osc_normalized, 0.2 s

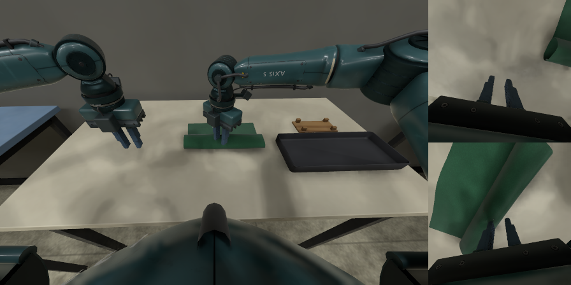R 457 -21 55, -1 0 -100, -70 -71 0, 24. L 387 226 103, 1 0 -100, 3 -100 0, 24. Base. Head 0 45. Camera 110 0 381, 71 0 -71, 0 -100 0

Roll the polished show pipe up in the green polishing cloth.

[0.147, 0.006, -0.019, 0.000, 0.000, 0.000, 0.57, 0.000, 0.000, 0.000, 0.000, 0.000, 0.000, 0.57, 0.000, 0.000, 0.000, 0.000, 0.000]
